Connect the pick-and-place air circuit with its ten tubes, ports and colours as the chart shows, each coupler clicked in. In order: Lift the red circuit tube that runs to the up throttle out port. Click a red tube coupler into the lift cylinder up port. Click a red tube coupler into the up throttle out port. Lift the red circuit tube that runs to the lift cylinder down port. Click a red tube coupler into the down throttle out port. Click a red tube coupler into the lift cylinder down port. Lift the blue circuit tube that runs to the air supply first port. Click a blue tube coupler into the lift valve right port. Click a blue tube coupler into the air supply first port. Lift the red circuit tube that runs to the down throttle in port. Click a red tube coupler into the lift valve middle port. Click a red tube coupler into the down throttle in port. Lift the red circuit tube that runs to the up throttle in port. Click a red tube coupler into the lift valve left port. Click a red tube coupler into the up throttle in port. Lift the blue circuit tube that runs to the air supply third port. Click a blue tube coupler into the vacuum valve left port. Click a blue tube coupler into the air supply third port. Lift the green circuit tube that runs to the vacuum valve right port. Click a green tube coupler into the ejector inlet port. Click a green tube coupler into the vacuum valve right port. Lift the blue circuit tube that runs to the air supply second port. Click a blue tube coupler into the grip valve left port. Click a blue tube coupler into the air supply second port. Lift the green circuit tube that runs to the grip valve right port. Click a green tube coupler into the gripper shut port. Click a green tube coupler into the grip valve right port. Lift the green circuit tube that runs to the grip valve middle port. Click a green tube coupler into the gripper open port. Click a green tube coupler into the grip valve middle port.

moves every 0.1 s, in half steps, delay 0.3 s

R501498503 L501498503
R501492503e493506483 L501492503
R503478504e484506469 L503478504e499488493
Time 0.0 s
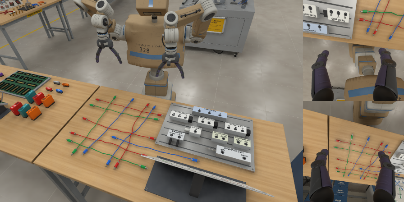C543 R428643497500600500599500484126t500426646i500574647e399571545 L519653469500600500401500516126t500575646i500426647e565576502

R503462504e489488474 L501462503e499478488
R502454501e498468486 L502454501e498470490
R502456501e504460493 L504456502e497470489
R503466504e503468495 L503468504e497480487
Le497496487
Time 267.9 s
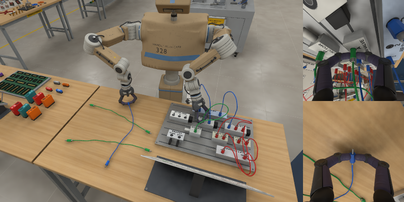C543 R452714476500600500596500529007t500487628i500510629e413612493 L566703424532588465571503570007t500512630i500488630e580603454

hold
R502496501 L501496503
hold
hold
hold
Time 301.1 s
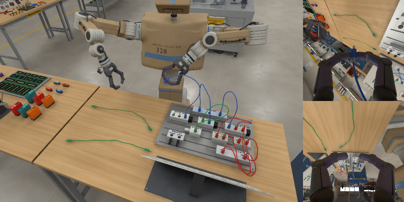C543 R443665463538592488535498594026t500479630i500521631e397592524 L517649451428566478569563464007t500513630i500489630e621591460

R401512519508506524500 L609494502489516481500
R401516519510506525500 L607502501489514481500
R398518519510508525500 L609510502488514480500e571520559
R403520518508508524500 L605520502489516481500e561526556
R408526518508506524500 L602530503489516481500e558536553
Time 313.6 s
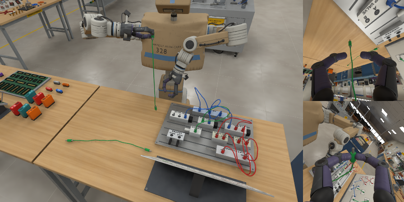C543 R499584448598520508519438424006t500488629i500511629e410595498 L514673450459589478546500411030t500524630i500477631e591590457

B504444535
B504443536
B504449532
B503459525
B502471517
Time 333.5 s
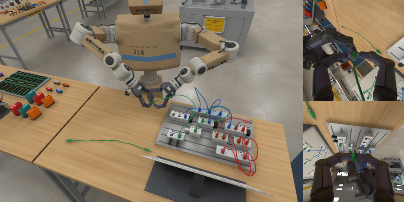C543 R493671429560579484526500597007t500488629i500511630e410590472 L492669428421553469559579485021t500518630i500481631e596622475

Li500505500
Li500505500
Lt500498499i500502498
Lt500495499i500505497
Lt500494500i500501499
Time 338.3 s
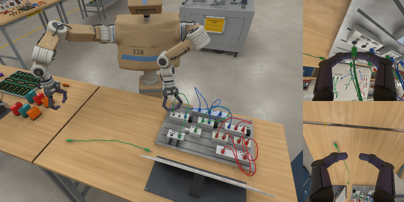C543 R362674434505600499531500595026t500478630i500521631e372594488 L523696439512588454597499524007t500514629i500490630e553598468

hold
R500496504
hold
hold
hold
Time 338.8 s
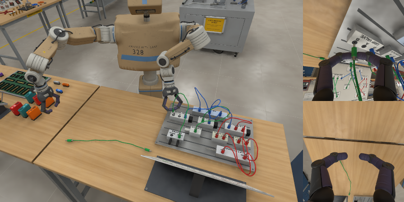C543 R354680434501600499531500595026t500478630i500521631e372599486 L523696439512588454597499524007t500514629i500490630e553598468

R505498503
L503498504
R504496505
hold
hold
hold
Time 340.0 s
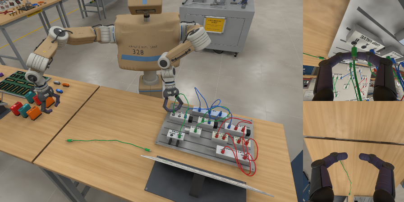C543 R354680434500600499531501595026t500478630i500521631e372599486 L524698438511587452597501524007t500514629i500490630e554600467

L503506504
L503506504
hold
hold
hold
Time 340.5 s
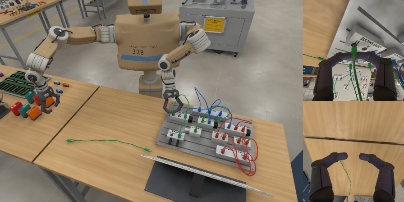C543 R354680434500600499531501595026t500478630i500521631e372599486 L524700438511586451597501524007t500514629i500490630e553602467

hold
L504508502
L504516502502500501500
L504518502
L504518502
L504520502
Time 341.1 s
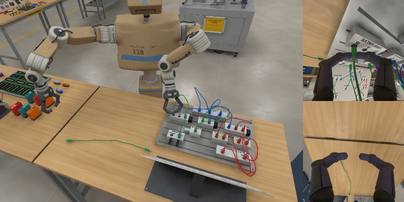C543 R354680434500600499531501595026t500478630i500521631e372599486 L524701438511587451597501524007t500514629i500490630e554603467

L504518502
L504512502i500524483
hold
L504506502
L503502504
L503498504
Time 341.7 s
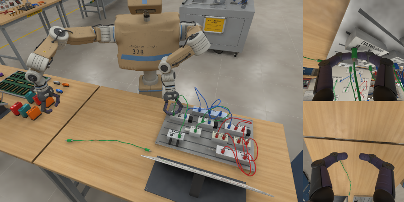C543 R354680434500600499531501595026t500478630i500521631e372599485 L524703438511587451597501524008t500515628i500490629e554605466

L503494504
hold
hold
hold
Lt500492495i500514492
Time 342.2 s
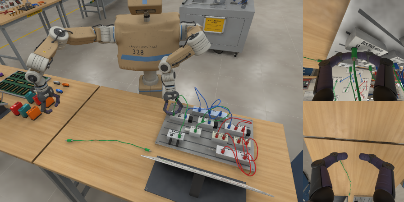C543 R354680434500600499531501595026t500478630i500521631e372599486 L524703438511587452597501524007t500514629i500490630e554604466

Lt500501500i500501500
Lt500502500i500498500
Lt500504500i500496500
Lt500510500i500488500
Li500486499
Lt500504500i500491500
Li500497500
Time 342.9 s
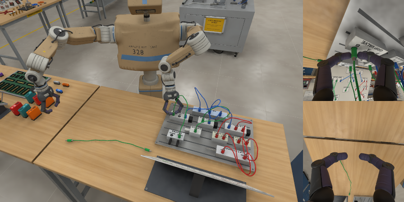C543 R354680434500600499531501595026t500478630i500521631e372599486 L524703438511587452597501524018t500520629i500485631e554604466

hold
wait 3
L501486512
L497466523
L492446537503504499500
L491428547506510496500e491434522
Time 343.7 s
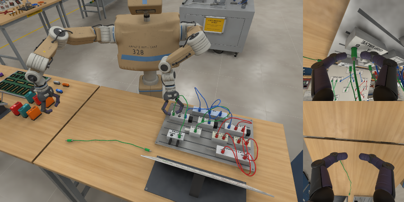C543 R354680434500600499531501595026t500478630i500521631e372599486 L524702438511587452597501524030t500524629i500477630e554603467

L490416554510516494500e491408536
L489408557514522491500e502404544
L491406552515528492500e529418544
L496400543515532497500e557428547
L503396529513534500500
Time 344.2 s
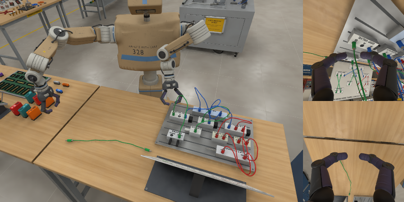C543 R354680434500600499531501595026t500478630i500521631e372598486 L521685449509589455599497515030t500524629i500477630e553584474

L510392512510538503500
L521396490507542504500
L533404470504544506500
L547424452498546508500
L561446437493548510500
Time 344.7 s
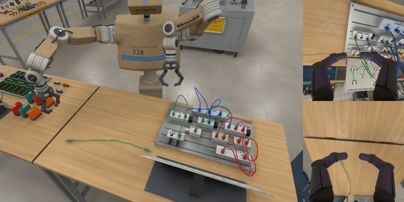C543 R354680434500600499531501595026t500478630i500521631e372599486 L521658456497593463598496483030t500524629i500477630e575569487

L564462436489546508500
L558468444487544507500
L539476464488532505500
L519486485
hold
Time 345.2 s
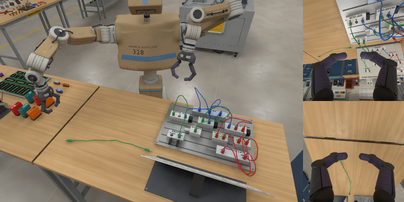C543 R354680434500600499531501595026t500478630i500521631e372599486 L534642442475590465582501443030t500524629i500477630e600577495

L498498504498500499500
hold
L501498503 B499497504
B495491516
B491483532
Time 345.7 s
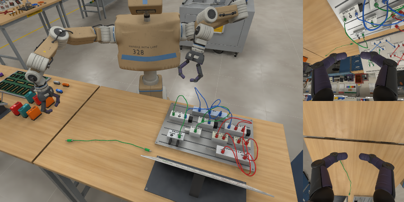C543 R354680434500600499531501595026t500478630i500521631e372599486 L538640438470588464576500435030t500524629i500477630e603578496

R499498506500500500500 B487474547
B484468559
B483464566
B483464566
B483466563
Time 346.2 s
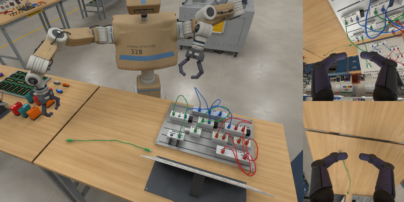C543 R359680424500600499520501598026t500478630i500521631e370599476 L541640449474588461583500444030t500524629i500477630e598578518

B485471554
B489478540
B493487525
hold
hold
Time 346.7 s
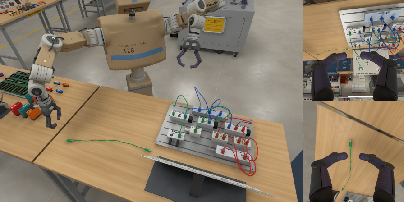C543 R371680406501600500498500600026t500478630i500521631e371599459 L542640470483588456593500464030t500524629i500477630e584578548

hold
hold
hold
hold
hold
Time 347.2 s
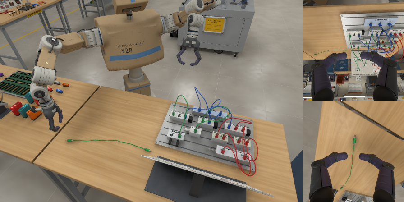C543 R373680403500600500495500600026t500478630i500521631e371599458 L543640472484588456594500466030t500524629i500477630e583578550

hold
R502526505500502500500
R501554507
R499566506500504500500
R500566504e497554489
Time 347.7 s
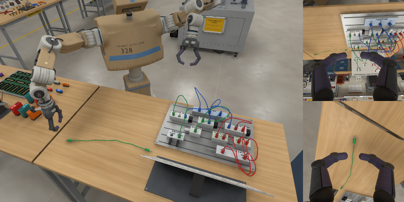C543 R373680403501600499495501600026t500478630i500521631e371600458 L543640472484588456594500466030t500524629i500477630e583578550

R499566506500504500500e499558488
R499564506500504500500
R501566507497504501500
R501562507
R500554504500502500500
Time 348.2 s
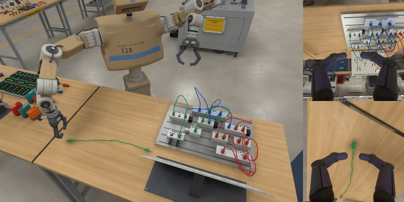C543 R373699404500600501498499600026t500478630i500521631e370613456 L543640472484588456594500466030t500524629i500477630e583578550

R501542503
R501530503
R501520503
R501512503
R502506505
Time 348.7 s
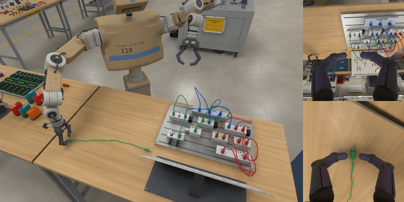C543 R372715405500600501500499600026t500478630i500521631e372621455 L543640472484588456594500466030t500524629i500477630e583578550

R502504505
Ri500501500
Ri500501501
hold
Rt500504501i500496501
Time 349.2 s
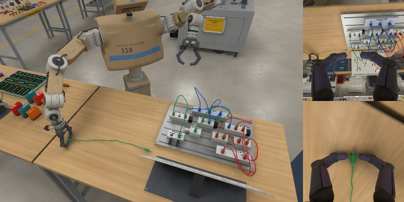C543 R372717405500600500500500600025t500479629i500521630e372623455 L543640472484588456594500466030t500524629i500477630e583578550

R500500504
Rt500504501i500496501
R500500504t500503501i500496501
Ri500496501
Rt500503500i500496500
Rt500503500i500495500
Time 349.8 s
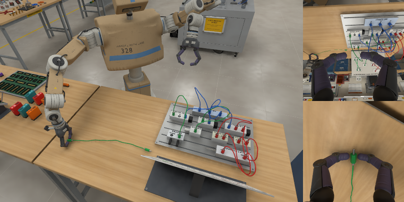C543 R373717405500600500500500600017t500483630i500516630e372623455 L543640472484588456594500466030t500524629i500477630e583578550

Rt500501500i500500501
Rt500504498i500491496
R500492504t500510493i500483489
R500484504t500515490i500476483
R500478504i500478485
R500474504t500515491i500478486
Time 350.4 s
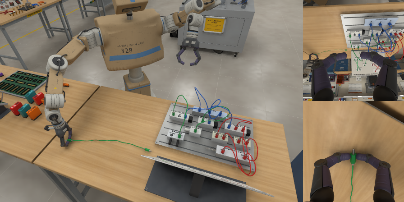C543 R373717405500600500500500600009t500486629i500511629e372623455 L543640472484588456594500466030t500524629i500477630e583578550

R500466504
R502460505
R502472505t500515490i500478484
R500488504500500500500
R501496503
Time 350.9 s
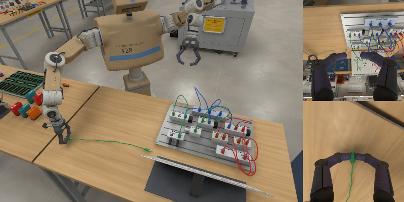C543 R372710405500600500500500600007t500487629i500510630e370618456 L543640472484588456594500466030t500524629i500477630e583578550

hold
R502492505 L498498504
R502472505 L482494504
R502446505498502499500 L462496503499502497500
R505424507498512490500 L437516504501506494500
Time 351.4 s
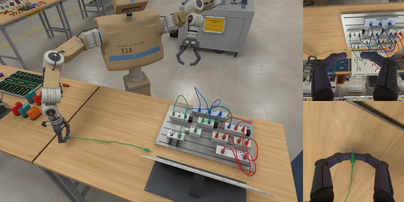C543 R373708405500600500500500600007t500487629i500510630e370617456 L542640472484588456594500466030t500524629i500477630e583578550

R511414513498526481500 L418540503501508494500
R524416519499536475500 L410552501500510496500
R538420526501544467500 L408560504499510497500e452504431
R551426533505546464500e448482536 L411560504498512499500e450508431
R560432537508544462500e452486536 L411562502499514502500e450518431
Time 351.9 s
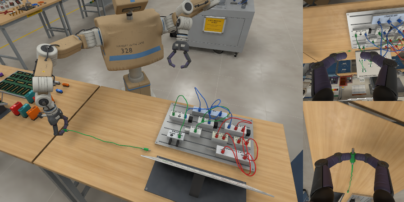C543 R376690406512599497517501599007t500487629i500510630e360608461 L525647472486589457592496461030t500524629i500477630e575576539

R569436540514544460500 L411564497499514506500
R571442541518542460500 L418564494500512509500
R575444543525540461500 L431560485500510509500
R578448545529538461500 L449550481499508506500
R582450546532534460500 L475528487
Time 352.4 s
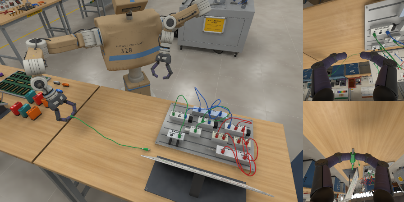C543 R392673415542590493553482583007t500487629i500510630e346606472 L501665472479589459587498451030t500524629i500477630e561582521

R581452548535530462500 L495508497
R583452549539528464500
R587454549542526466500
R588456547546522467500
R587458545548518468500
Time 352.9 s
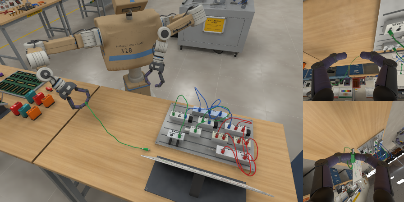C543 R414659426568573499563442553007t500487629i500510630e341611477 L493672469476588460585500448030t500524629i500477630e557588515

R588458547550514472500
R592456549553510476500
R592456549553504480500
R588458547553502484500e533508467
R590456548554498487500e542506463
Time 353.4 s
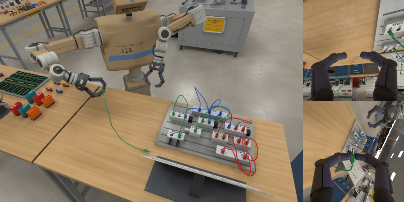C543 R438648438585551514550414510007t500487629i500510630e342615475 L493672469476588460585500448030t500524629i500477630e557588515

R589454546554496492500
R589454546554492496500
R587452545550490499500
R584448543547488504500
R583442545547486509500
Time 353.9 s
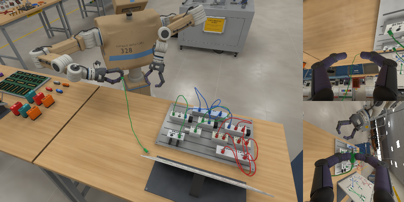C543 R462636450588531536543416468007t500487629i500510630e354617464 L494672469476588460585500448030t500524629i500477630e557588515

R567434536537486510500
R547426526527488509500
R526424515515494506500
R510426507
R500438504
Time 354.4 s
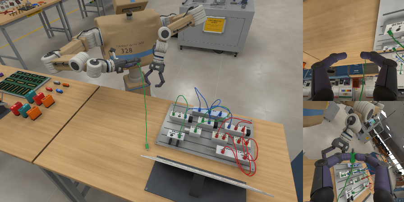C543 R480620459580521556555436446007t500487629i500510630e374616455 L494672469476588460585500448030t500524629i500477630e557587514

R500448504
R501458503
R501466503
R501472503
R500476504
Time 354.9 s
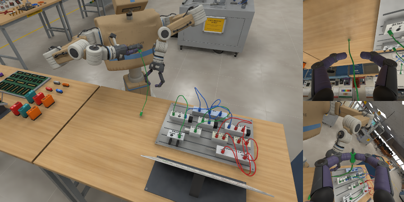C543 R481604460580520557555438445007t500487629i500510630e378609454 L494672469476588460585500448030t500524629i500477630e557587515

R500478504
R503480504
R503478504
R500476504
R500470504
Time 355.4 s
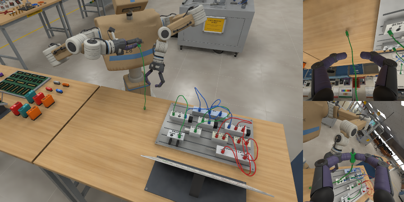C543 R481598460580520557555438445007t500487629i500510630e379606454 L494672469476588460585500448030t500524629i500477630e557587514

R500462504
R503458504
R503458504
R500462504
R500468504
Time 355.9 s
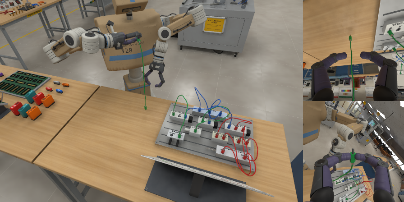C543 R481590460580520557555438445007t500487629i500510630e381601455 L494672469476588460585500448030t500524629i500477630e557587515

hold
R502492505
hold
hold
hold
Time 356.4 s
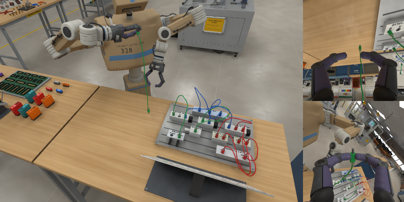C543 R481584460580520557555438445007t500487629i500510630e382598456 L494672469476588460585500448030t500524629i500477630e557587514

hold
B502503493
B507510479
B513519462
B518526448
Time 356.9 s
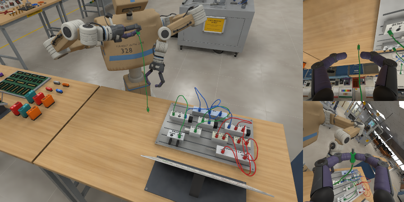C543 R481584460580519557555437444007t500487629i500510630e382598456 L493672468475588460585500447030t500524629i500477630e557587514

B521530439
B523532434
B523532434
B521529441
B516523453
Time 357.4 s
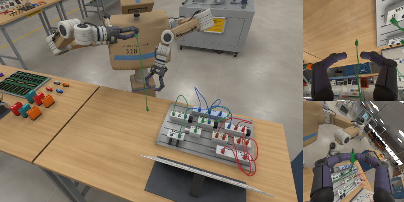C543 R479584452589520540543438435007t500487629i500510630e381598468 L492672458468588466573500432030t500524629i500477630e563588491

B511516467
B505508485
hold
hold
hold
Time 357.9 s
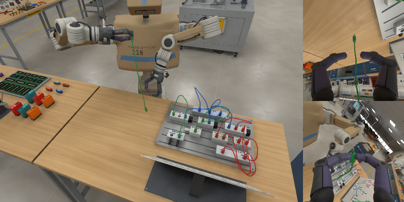C543 R476584447594520526533438429007t500487629i500510630e381598477 L490672451463588471562500422030t500524629i500477630e565587472

hold
hold
hold
hold
hold
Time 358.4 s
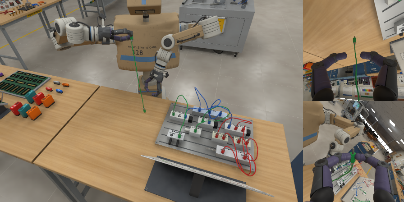C543 R475584447594519526533438429007t500487629i500510630e381598477 L490672451463588471562500422030t500524629i500477630e565587472

hold
hold
hold
hold
hold
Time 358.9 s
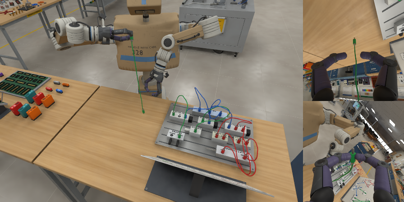C543 R475584447594519526533438429007t500487629i500510630e381598477 L490672451463588471562500422030t500524629i500477630e565587472

Rt500515489i500478485
hold
hold
hold
hold
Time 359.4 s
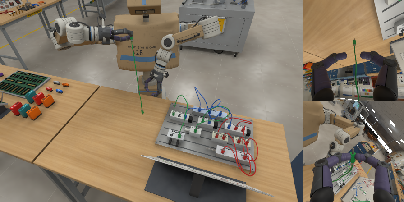C543 R475584447594519526533438429007t500487629i500510630e381598477 L490672451463588471562500422030t500524629i500477630e565587472

hold
hold
hold
hold
hold
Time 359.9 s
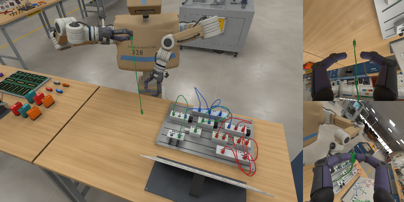C543 R475584447594519526533438429007t500487629i500510630e381598477 L490672451463588471562500422030t500524629i500477630e565587472

hold
hold
hold
hold
hold
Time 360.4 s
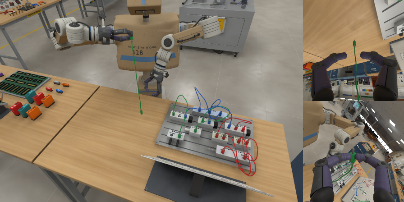C543 R475584447594519526533438429007t500487629i500510630e381598477 L490672451463588471562500422030t500524629i500477630e565587472

hold
hold
hold
hold
hold
hold
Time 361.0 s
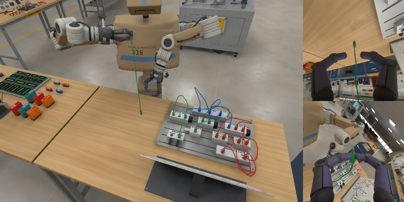C543 R475584447594519526533438429007t500487629i500510630e381598477 L490672451463588471562500422030t500524629i500477630e565587472

hold
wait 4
L495518488505518496500
L489540474507536490500
L484552465510550489500
L482556461508556493500
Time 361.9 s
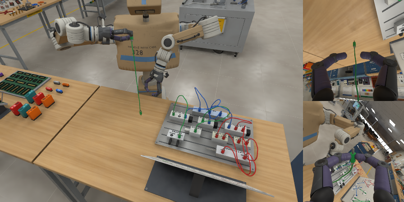C543 R475584447594520526533437429007t500487629i500510630e381598477 L489674450463589474559500419030t500524629i500477630e565589471

L478556464504558500500
L475554469502558505500
L470548476497556510500
L465542484494550512500
L466530496495530509500
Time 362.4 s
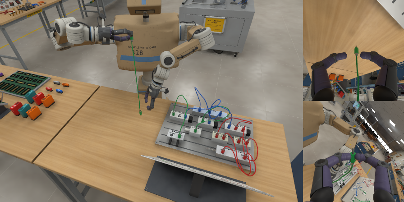C543 R475584447594520526533438429007t500487629i500510630e381598477 L483689441460592499512504401030t500524629i500477630e557602467

L471520503
L482508504
hold
hold
hold
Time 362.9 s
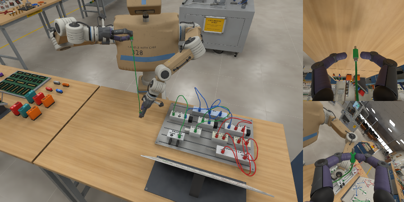C543 R475584447594519526533437429007t500487629i500510630e381598477 L475697439456589508488503401030t500524629i500477630e548610466

hold
hold
hold
L505496503
hold
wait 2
